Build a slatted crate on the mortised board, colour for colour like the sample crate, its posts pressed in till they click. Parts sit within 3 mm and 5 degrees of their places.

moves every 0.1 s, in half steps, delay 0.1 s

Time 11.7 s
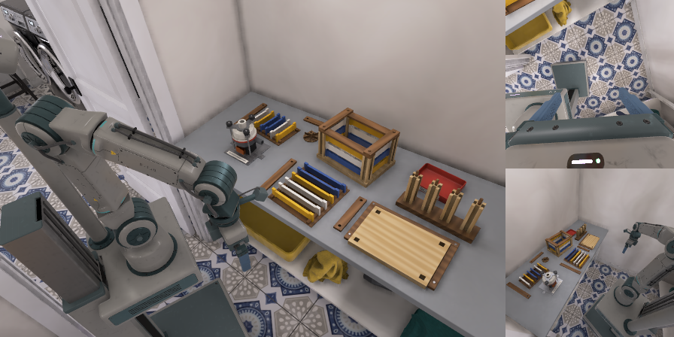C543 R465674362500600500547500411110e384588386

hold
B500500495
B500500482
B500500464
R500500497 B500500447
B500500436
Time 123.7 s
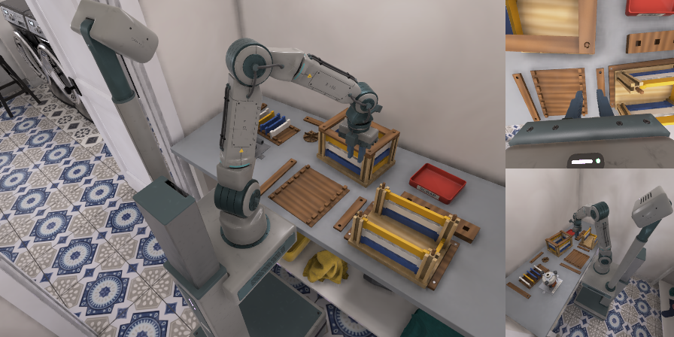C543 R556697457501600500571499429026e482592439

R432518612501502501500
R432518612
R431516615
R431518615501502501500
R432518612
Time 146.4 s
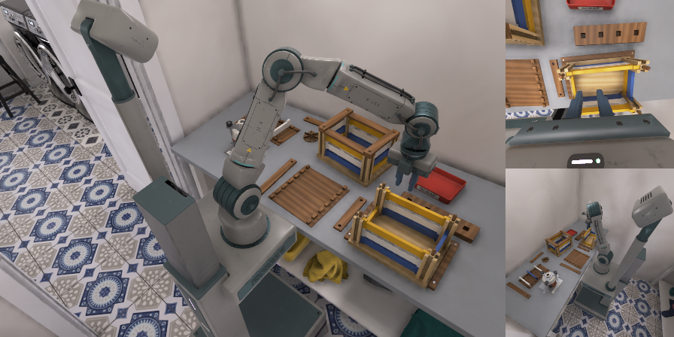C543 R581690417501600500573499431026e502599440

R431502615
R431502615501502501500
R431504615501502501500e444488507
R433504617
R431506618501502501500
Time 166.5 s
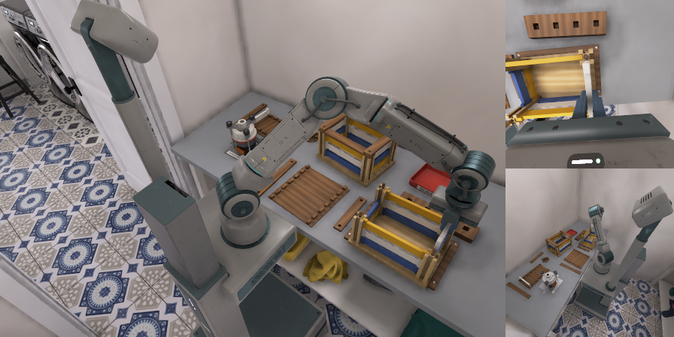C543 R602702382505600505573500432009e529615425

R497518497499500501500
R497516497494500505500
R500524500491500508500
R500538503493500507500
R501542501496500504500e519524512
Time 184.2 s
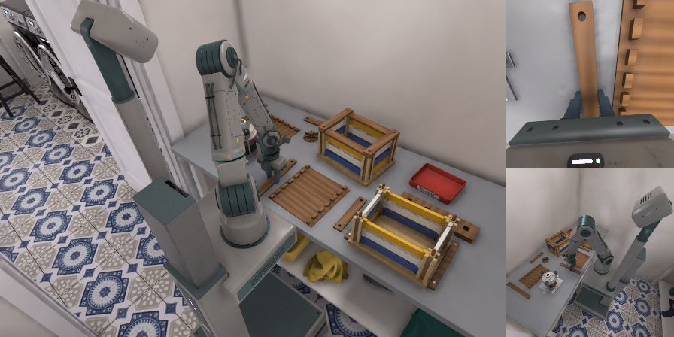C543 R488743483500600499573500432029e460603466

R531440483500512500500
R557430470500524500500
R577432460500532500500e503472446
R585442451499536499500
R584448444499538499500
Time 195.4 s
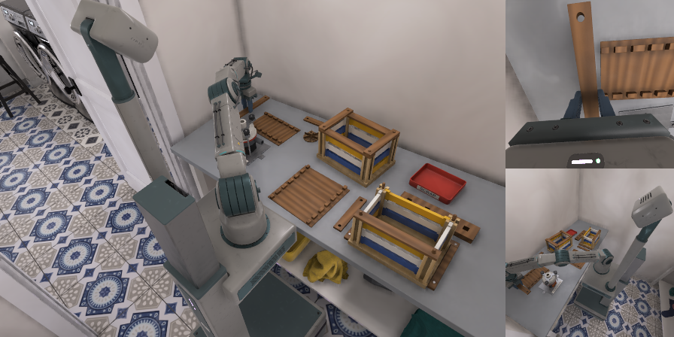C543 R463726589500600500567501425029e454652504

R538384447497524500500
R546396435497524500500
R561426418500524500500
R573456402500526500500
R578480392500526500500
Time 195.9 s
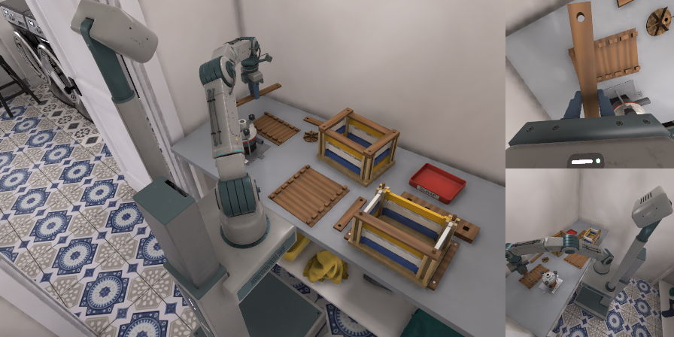C543 R476701572500600501549501413029e454626490

R580492391499524499500e510434437
R580498391499524499500e512444441
R580498391497524500500e517450444
R582496391499524501500e521454446
R582498391500526500500
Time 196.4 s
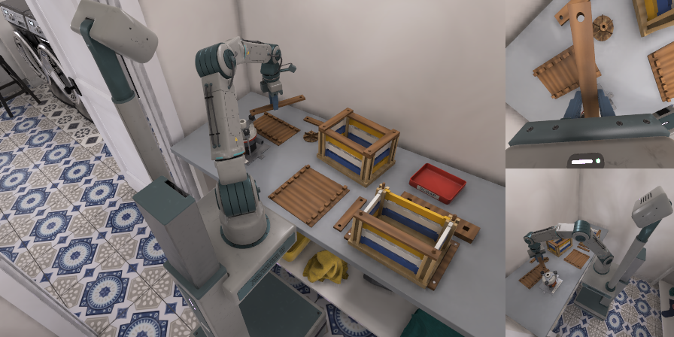C543 R497699544500600500528500404029e458608473

R581498390499526499500
R580498391499524499500
R581498392500524500500
R580498391500524500500
R581498390499526499500
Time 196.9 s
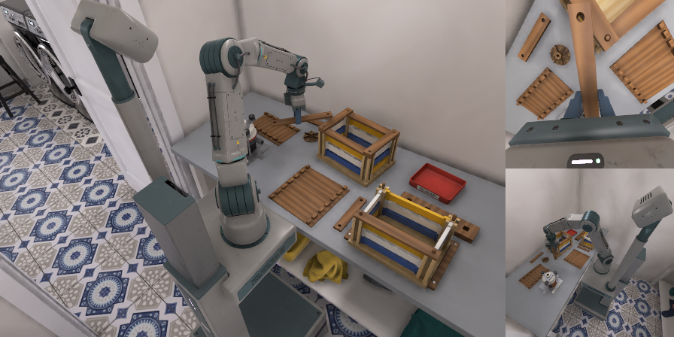C543 R518699515500600501505501400029e465598460

R581498390497526500500
R581498392499524501500
R580500391500524500500e527494479
R580498391499526499500
R580498391499526499500
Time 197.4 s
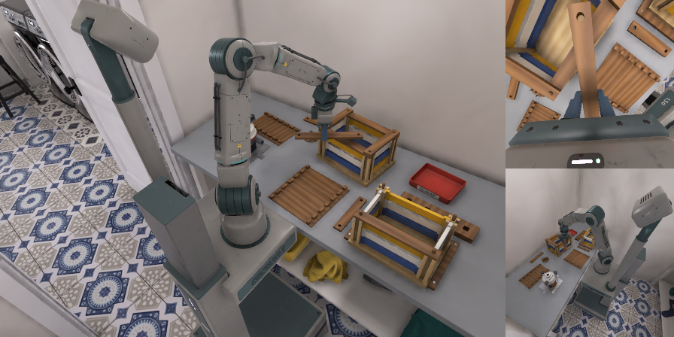C543 R539699486500600501482501402029e473595450

R580500391500524500500
R581500390500524500500
R580498391499524499500
R580498391499526499500
R581500390500526500500
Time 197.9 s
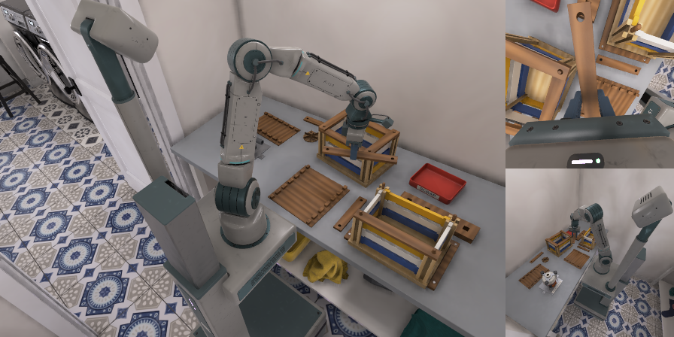C543 R560698458500600500461500408029e483596448

R581500390500524500500e568526506
R580500391499524499500
R578498392499524499500
R578498395500524500500
R573500402500522500500
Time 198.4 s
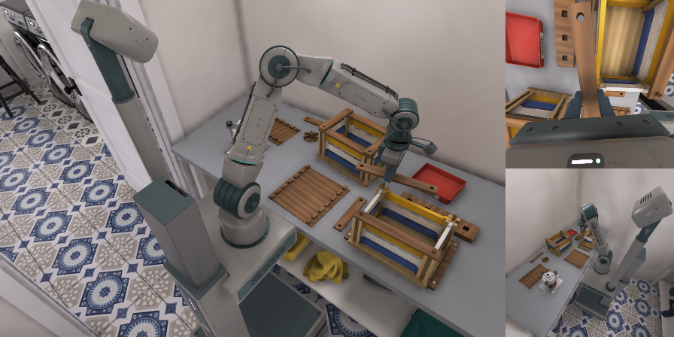C543 R581698430500600500441500419029e502602448

R553502428499518499500
R534500454499510499500
R515498478
R505498493500502500500
hold
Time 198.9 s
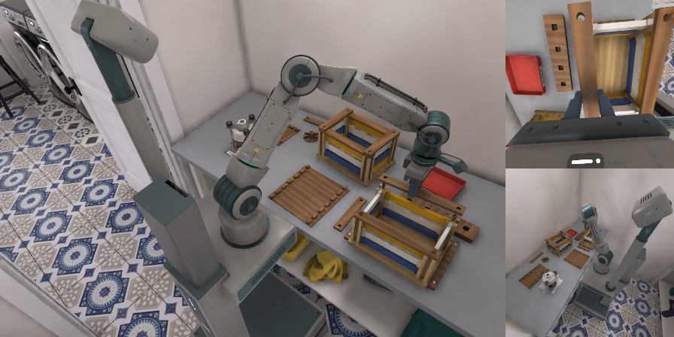C543 R592698416500600500433500426029e515609444

hold
R500500500
hold
R500504500
R499512499
R499520499500502500500
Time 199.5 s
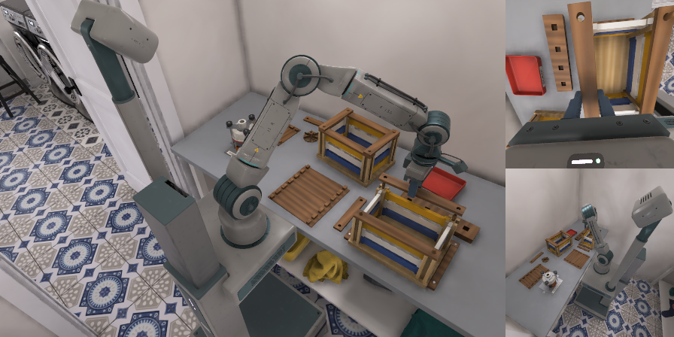C543 R592699416500600500432500426029e515609444

R499524499
R501526499
R500530500
R500530500
R500524500
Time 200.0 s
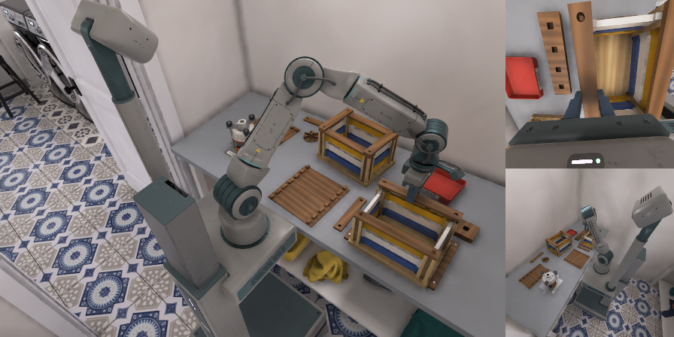C543 R592705415500600500432500427029e517611445

R500514500
R500506500
hold
hold
R500502500499500499521e500502508
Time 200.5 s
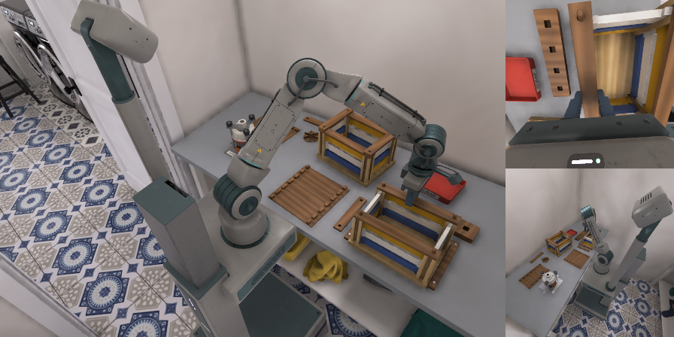C543 R592708415500600500432500427029e519612445

R500498500
R500482500
R497464505
R490446531
R481438563500500500512
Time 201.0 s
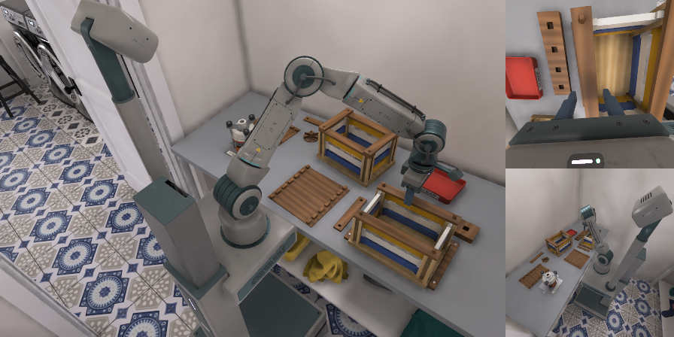C543 R591704416501600500432500427050e517610446

R469456595
R463482614
R461496624
R461500627e451498544
R461500624e454502544
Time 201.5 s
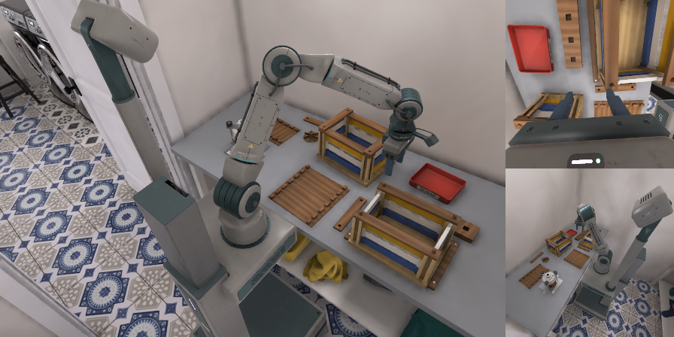C543 R583696443501600500432500427062e503605452

R461502624
R461502624
R461500624
R462500625
R461502624
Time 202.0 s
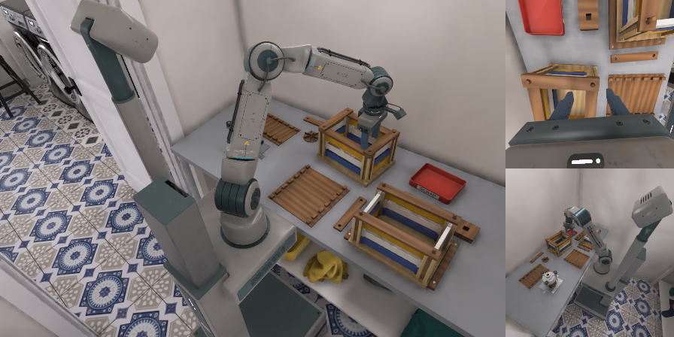C543 R572696476501600500432500427062e492606463

R461502624
R461500624e475526547
R461502624e476532548
R461502624e482534546
R461504624e486538545
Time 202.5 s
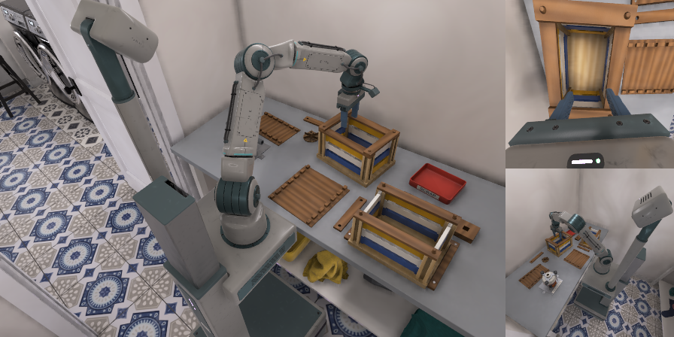C543 R562697508501600499432500427062e485612474

R462510623e490542546
R462528620e496552549
R464546613e500560551
R468568602e503566551
R471584593e506570548
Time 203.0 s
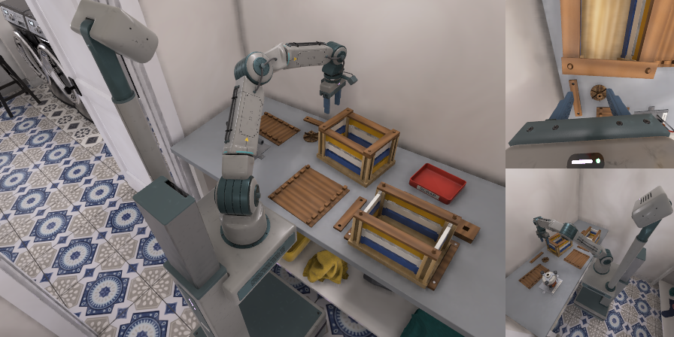C543 R552704539500600499432500427062e483625487

R474592588503498500500e509576546
R476594584
R478592571
R481586557
R490568536
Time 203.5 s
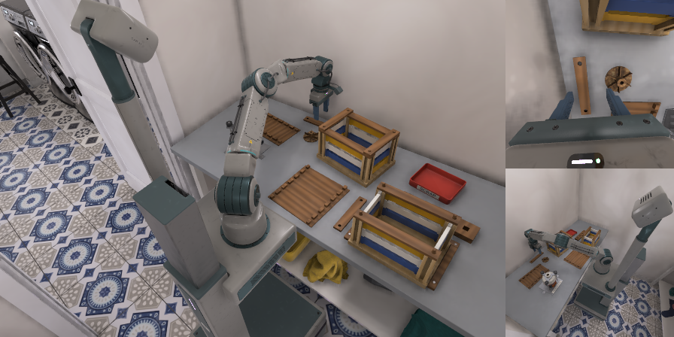C543 R545727560500600500432500426062e485645499

R496548517
R500524506
hold
hold
hold
R500514497
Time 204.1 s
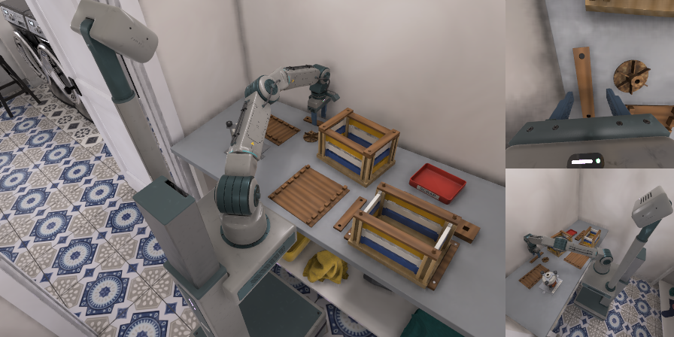C543 R544736564500600500432501427062e487653502

R499528499
R499536499
R500530500
R501518499
R501506499
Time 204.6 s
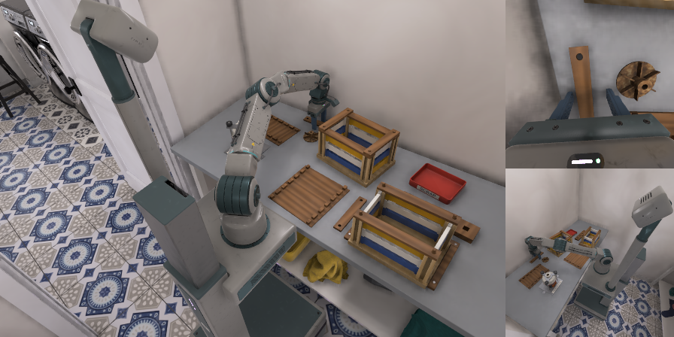C543 R544743564500600500432500426062e487656502

hold
R500500500500500500460
R500500500499500501460
R500500500499500501460
R500500500500500500490
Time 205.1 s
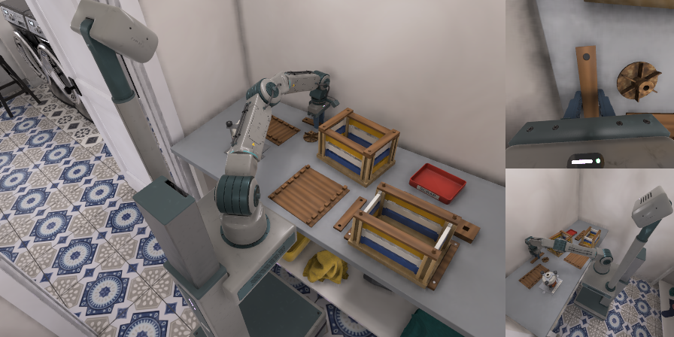C543 R544743564500600500432500426029e487657503

R500500500500500500490
R500500500500500500490
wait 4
R500482497
R502458493500498500500
R502422482500488500500
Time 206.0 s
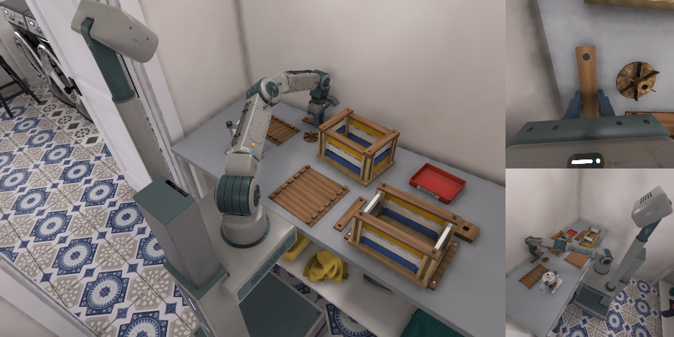C543 R544741564500600500432500426029e487656502

R503394470500478500500e483430478
R505376463500470500500
R504372456500466500500
R507380442500464500500
R511392426499464501500
